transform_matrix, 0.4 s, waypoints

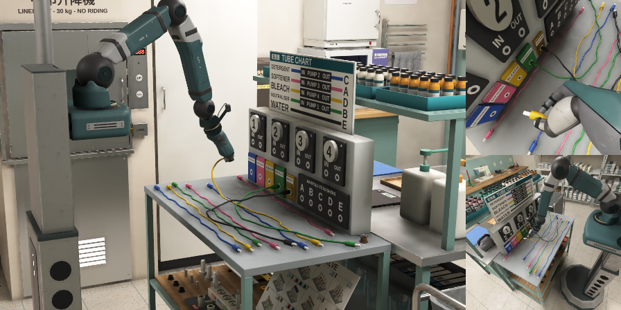R 577 195 153, 39 70 -60, 18 -70 -69, 2, tips 16 36 123, 16 60 124, 7 45 63. Camera -388 -2023 707, 40 89 -22, 91 -41 0
matrix: 0.903 0.183 0.389 0.577 -0.159 -0.698 0.699 0.195 0.400 -0.693 -0.600 0.153; gripper: 0.002; thumb: 0.016 0.036 0.123; index: 0.016 0.060 0.124; middle: 0.007 0.045 0.063

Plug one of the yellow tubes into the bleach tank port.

matrix: 0.876 -0.005 0.481 0.639 -0.352 -0.688 0.634 0.154 0.328 -0.726 -0.605 0.081; gripper: 0.000; thumb: 0.018 0.059 0.113; index: 0.020 0.037 0.114
